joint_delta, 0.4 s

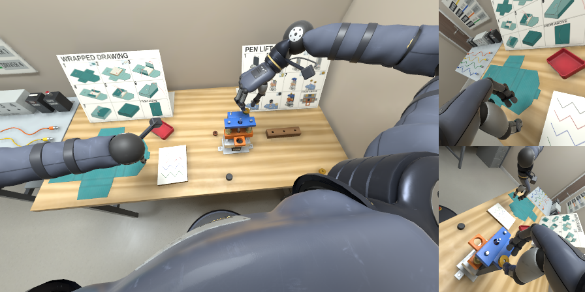R joints 110 71 -118 108 -52 58 116, 439 -261 237, 1 3 -100, 6 100 3, 20, tips 14 29 124, 22 67 125, 7 61 123, -10 42 57, -22 41 52. L joints 82 37 -107 126 43 -100 130, 438 160 133, 0 0 -100, -80 -60 0, 30, tips 15 -24 124, 24 -70 125, 6 -69 125, -10 -40 67, -21 -39 60. Torso joints 749. Base. Head -21 61. Camera 108 -24 643, 46 -18 -87, -36 -93 0

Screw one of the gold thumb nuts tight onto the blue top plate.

R445395546381573697217512t500495500i502504500m500509501r500497508l501499506 L500499500502500498502501t501501500i500500500m499500500r500500500l500500500 B500500500 E500500
